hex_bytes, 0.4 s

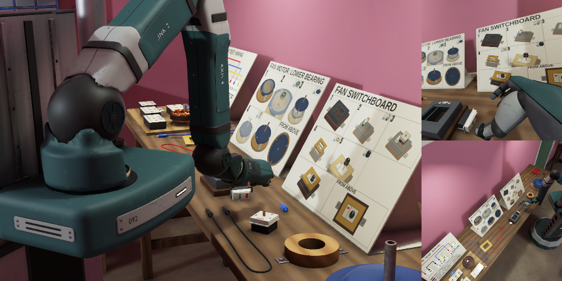R 78 446 1323, -12 63 77, 99 0 16, 42, tips 15 8 124, 15 86 125, 6 44 74. Base. Camera 509, -1 25 97, 100 3 0

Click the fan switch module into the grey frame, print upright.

8387F09068417D77CE906800800800800800800800800800800800800
